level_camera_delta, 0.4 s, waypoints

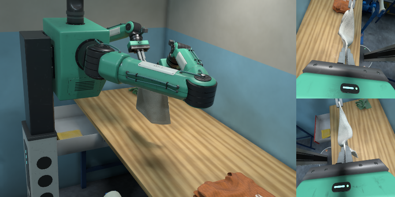R 98 495 1552, -32 72 62, 89 0 46, 3. L 3 491 1736, 30 74 -60, -89 0 -45, 5. Base. Camera 1696, 2 37 93, 100 -6 0

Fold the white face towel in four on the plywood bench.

R511512477501501500498 L500512499500500501502 B500500500
